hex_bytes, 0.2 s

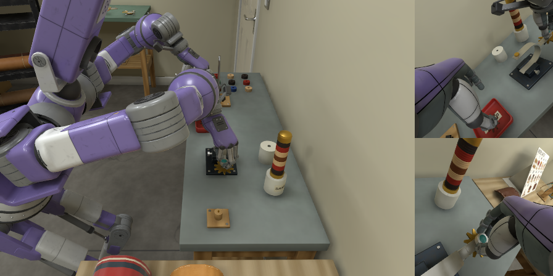R 60 531 628, 0 100 0, 50 0 -86, 17, tips 14 30 124, 24 61 125, 6 63 125, -10 43 55. L -28 444 897, 0 100 0, -97 0 23, 38, tips 15 -11 124, 15 -83 125, 6 -43 74, -10 -40 66. Base. Camera 629, 1 59 81, 100 -2 0

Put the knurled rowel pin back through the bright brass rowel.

8048048027F4810D32FAD8008008008008008008008008008008008008008008008008008009AC800800800800800800800800800800800800800800800
